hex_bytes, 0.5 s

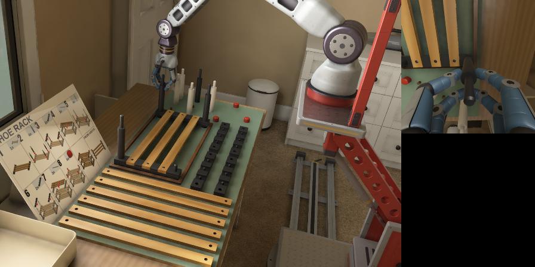R -78 702 1639, -1 100 1, -97 -1 26, 18, tips 18 -16 146, 18 18 146, -18 6 142, -18 -5 142. Base. Camera 855, 5 49 87, 99 -11 0

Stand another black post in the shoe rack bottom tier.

8008017D0800800800D3E80070F86B8009768948008C785880072F867800800800
